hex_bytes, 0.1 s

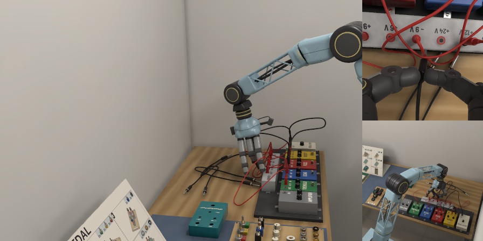R 259 644 1671, 23 97 -11, -26 -5 -97, 4, tips 0 -15 159, 30 95 176, 0 12 161, -30 95 176. Base. Camera 722, -1 27 96, 100 5 0

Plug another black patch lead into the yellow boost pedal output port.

7BF7EB79F800800800FFF800800800800800800800800800800800800800800800
